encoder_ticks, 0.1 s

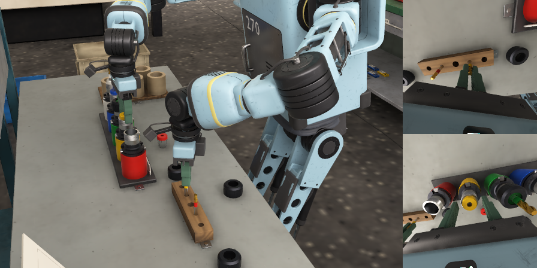R joints 97 8 -101 75 -91 78 -115, 489 0 150, 1 0 -100, 6 -100 0, 54. L joints 91 53 -107 112 -106 69 -140, 390 261 79, 1 -1 -100, -39 -92 0, 9. Torso joints 505. Base. Camera 650 1184 727, -27 -84 -48, -95 31 0
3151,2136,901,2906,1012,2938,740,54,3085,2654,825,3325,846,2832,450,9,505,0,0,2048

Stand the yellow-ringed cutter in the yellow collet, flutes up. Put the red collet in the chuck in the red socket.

3162,2141,906,2919,1018,2947,746,54,3098,2661,832,3337,857,2846,450,0,506,0,0,2048
